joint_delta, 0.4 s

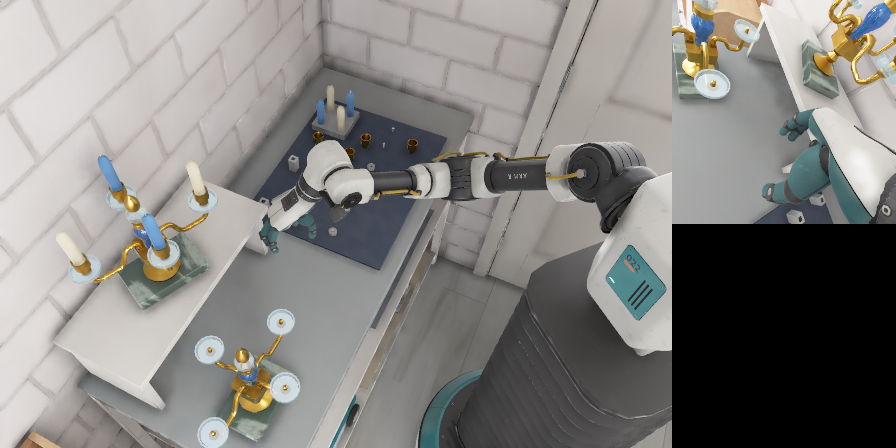R joints 20 43 99 40 -83 9, 502 -448 210, -6 0 -100, 100 -5 -6, 70, tips 15 4 125, 24 89 126, 6 89 125, -10 41 66, -22 39 60. Torso joints 458. Base. Camera 666 249 1272, -20 -54 -82, -93 37 -1

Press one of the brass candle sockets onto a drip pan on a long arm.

R503494503494495500501t500500500i500500500m500500500r500500500l501500500 B469440409
